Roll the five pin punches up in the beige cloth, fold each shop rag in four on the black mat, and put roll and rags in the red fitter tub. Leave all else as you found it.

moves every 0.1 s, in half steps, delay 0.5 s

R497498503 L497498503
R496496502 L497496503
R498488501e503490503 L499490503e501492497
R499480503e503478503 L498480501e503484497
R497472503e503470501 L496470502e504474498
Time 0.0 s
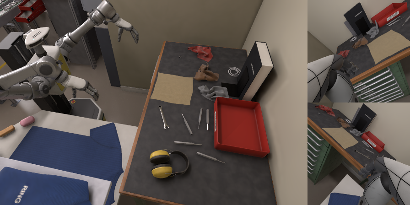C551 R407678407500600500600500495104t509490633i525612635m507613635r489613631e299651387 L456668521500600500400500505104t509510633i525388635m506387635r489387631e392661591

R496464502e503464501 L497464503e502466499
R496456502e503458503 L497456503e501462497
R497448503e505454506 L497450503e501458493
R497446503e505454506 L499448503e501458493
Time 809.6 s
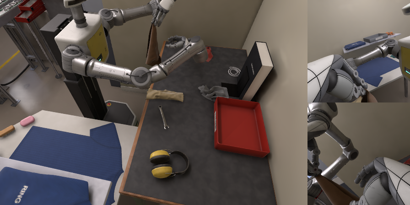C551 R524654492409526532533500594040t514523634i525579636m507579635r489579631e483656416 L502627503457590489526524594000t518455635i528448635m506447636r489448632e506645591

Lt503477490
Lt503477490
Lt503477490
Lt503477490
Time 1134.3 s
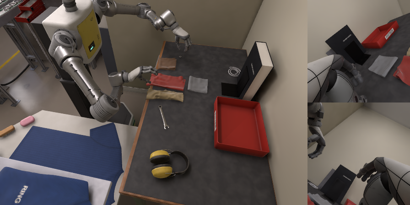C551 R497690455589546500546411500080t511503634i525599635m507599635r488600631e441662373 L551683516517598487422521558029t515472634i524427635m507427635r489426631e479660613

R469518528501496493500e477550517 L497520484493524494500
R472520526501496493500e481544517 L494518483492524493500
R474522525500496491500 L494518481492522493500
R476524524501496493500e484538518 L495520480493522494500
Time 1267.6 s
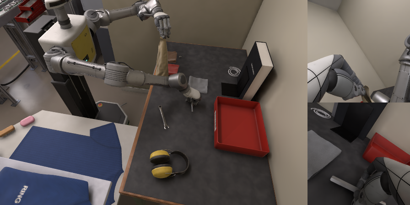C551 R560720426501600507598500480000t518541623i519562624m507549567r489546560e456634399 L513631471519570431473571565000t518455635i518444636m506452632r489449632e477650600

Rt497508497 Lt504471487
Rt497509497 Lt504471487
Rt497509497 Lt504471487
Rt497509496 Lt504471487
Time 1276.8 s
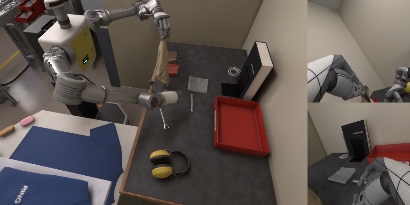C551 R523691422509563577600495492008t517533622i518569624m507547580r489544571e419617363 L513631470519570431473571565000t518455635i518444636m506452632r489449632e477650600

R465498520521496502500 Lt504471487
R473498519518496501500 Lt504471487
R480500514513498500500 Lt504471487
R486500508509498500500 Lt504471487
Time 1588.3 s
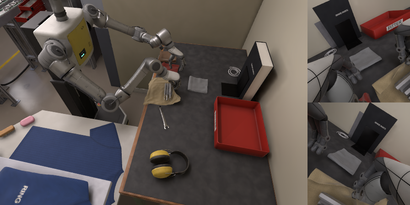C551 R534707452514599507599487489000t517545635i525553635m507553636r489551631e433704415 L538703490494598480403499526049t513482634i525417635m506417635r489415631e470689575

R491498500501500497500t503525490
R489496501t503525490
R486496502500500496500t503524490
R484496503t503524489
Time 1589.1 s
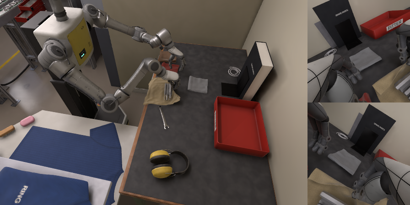C551 R532707452517598507598484489000t517545635i525553635m507553636r489551631e431706415 L538703490494598480403499526049t513482634i525417635m506417635r489415631e470689575

R482500504498502492500t503525490
R482502504498500490500t503525490
R482504504499500489500t503525490
R481506502500500491500t503525489
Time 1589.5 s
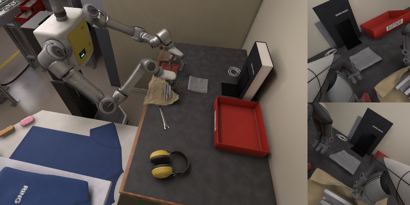C551 R529706452521598506597480489000t517544635i525553635m507553636r489551631e428708414 L538703490494598480403499526049t513482634i525417635m506417635r489415631e470689575

R483504501499500489500t503525489
R484506503499502489500t503525489
R484506503499502489500t503525489
R484506503498500490500t503525489
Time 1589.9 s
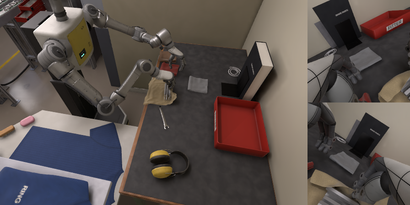C551 R526707453528596505596473488000t517544635i525553635m507553636r489551631e423712414 L538703490494598480403499526049t513482634i525417635m506417635r489415631e470689575

R484508503498500492500t503525489
R484508503500500491500t503525489
R486508502500500491500t503525490
R487508501498500492500t503525490
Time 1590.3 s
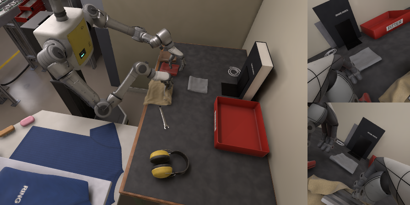C551 R523709454535593505593466487000t517544635i525553635m507553636r489551631e418716414 L538703490494598480403499526049t513482634i525417635m506417635r489415631e470689575

R492504502499500494500t503525489
R494504501500500496500t503525489
R494502501t503525489
Rt503525489
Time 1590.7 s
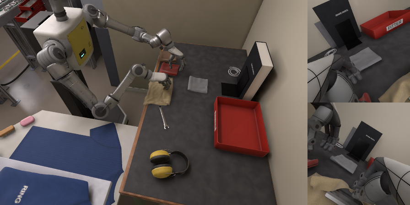C551 R520710454541591504591460488000t517544635i525553635m507553636r489551631e413720414 L538703490494598480403499526049t513482634i525417635m506417635r489415631e470689575

Rt503525489
Rt503525489
Rt503525490
Rt503525490
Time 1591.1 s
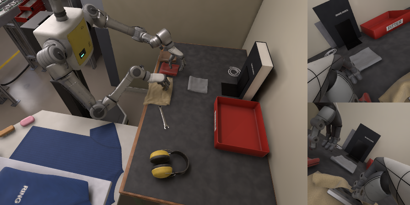C551 R519712454544590503589457488000t517544635i525553635m507553636r489551631e410721414 L538703490494598480403499526049t513482634i525417635m506417635r489415631e470689575

R496500500499502498500t503525490
R496504500t503525489
R494506501501500497500t503525489
R492504502t503525489
R492504502499500498500t503525489
R494504501498500496500t503525489
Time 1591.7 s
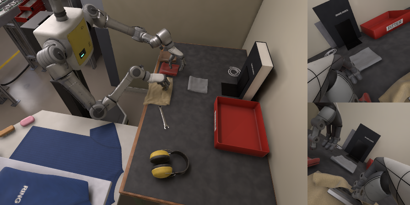C551 R519712454545589503589456487000t517544635i525553635m507553636r489551631e410722414 L538703490494598480403499526049t513482634i525417635m506417635r489415631e470689575

R494506501t503525489e491500495
R494506501501500497500t503525490e493500494
R494506501t503525490
R494506501t503525490
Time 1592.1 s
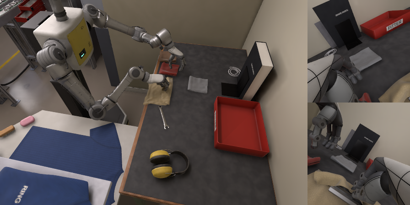C551 R518713454546589503588455487000t517544635i525553635m507553636r489551631e408723414 L538703490494598480403499526049t513482634i525417635m506417635r489415631e470689575

R494506501t503525489
R494508501t503524489
R494510501t503524489
R496512500t503524490
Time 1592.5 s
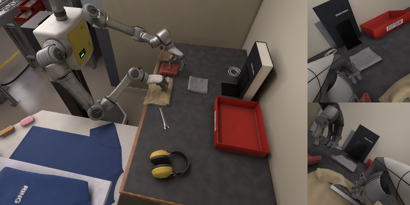C551 R517714455547588503588453487000t517544635i525553635m507553636r489551631e406723414 L538703490494598480403499526049t513482634i525417635m506417635r489415631e470689575

R498512501t503524490
R498512501t503524490
Rt503524490
Rt503524490
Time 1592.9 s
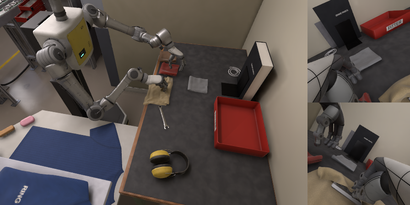C551 R516715455548588503587453487000t518545635i525553635m507553636r489551631e405724414 L538703490494598480403500526049t513482634i525417635m506417635r489415631e470689575

Rt503524490
Rt503524490
Rt503524490
Rt503524490
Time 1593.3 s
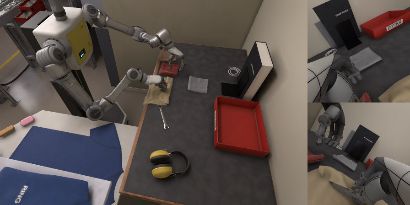C551 R515715455548588503587453487000t517545635i525553635m507553636r489551631e404724414 L538703490494598480403499526049t513482634i525417635m506417635r489415631e470689575

Rt503524490
Rt503524490
R499504498t503524490
R495498498t503524490
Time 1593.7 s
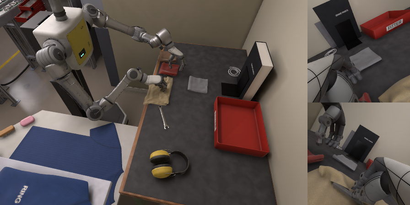C551 R515715455548588503587453487000t517545635i525553635m507553636r489551631e404724414 L538703490494598480403500526049t513482634i525417635m506417635r489415631e470689575

R491496500t502521492i497488495m499494497r500502500
R489494501t501511496i499495498m499498498r500504500
R487494501t500502499i500502500m500503499r500506500
R487496501t500498499i499506500m500505499r500506500 L496496502
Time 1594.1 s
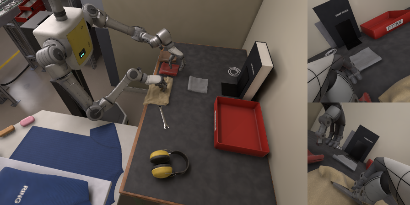C551 R515715455548588503587453487000t517545635i525553635m507553636r489551631e404724414 L538703490494598480403500526049t513482634i525417635m506417635r489415631e470689575

R488498503t500499500i499503500r500503500
R488498503t500498500i499502499m500503500r500502500
R489496501t500497500i500502499m500503500r500503500
R489494501t499494500i500505499m500506500r500506500
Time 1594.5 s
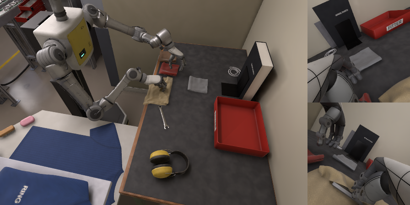C551 R514715455547588503587453487000t517544635i526554636m506553636r489554631e403725414 L538703490494598480403499526049t513482634i525417635m506417635r489415631e470689575

R492494502t499492500i500508500m500509500r500509500
Rt498490500i500510500m500510500r500509500
Rt498490500i500511501m500510500r500510500
Rr500507500
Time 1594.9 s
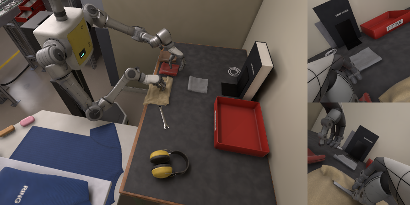C551 R512715456547588503588453487000t517543634i525559636m507559635r489558631e402725414 L538703490494598480403499526049t513482634i525417635m506417635r489415631e470689575

Ri500504500
hold
hold
R496494500 L496498500499500498500
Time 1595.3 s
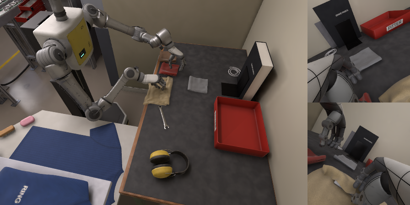C551 R511714456547588503588453487019t516533634i525568635m507569635r489568631e402725414 L538703490494598480403499526049t513482634i525417635m506417635r489415631e470689575

R493488499 L494498501
R493482499 L490496502500500496500
R490474498 L488494503499500494500
R486470493 L484494503498500492500
R480470485 L482494504498498492500
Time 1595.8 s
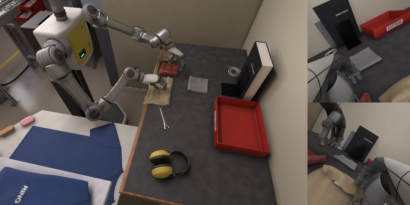C551 R511714456547588503588453487029t515528634i525574635m507574635r489574631e402725414 L538703490494598480403500526049t513482634i525417635m506417635r489415631e470689575

R475474474500498500500t499496500i500503500m500503500r500504500 L480494505498498492500
R473480466501496497500t499493500i500507500m500507500r500507500e483492462 L480494505498500490500
R474484463503496497500t498490499i500509500m500510500r500510500 L480494505498500490500
R474486463504496498500m500507500 L480494505500500491500
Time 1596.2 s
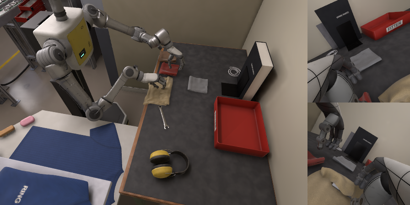C551 R509710455548588503587453487029t515528634i525574635m507574635r489574631e403725414 L537703491498598479403503526049t513482634i525417635m506417635r489415631e468691577

R473488464502496499500t499496500i500504500 L480494505500500491500
R474488463502496499500 L480494505498500490500
R474488463504496498500 L480494505498500490500
R473488464504496498500 L481496506498500492500
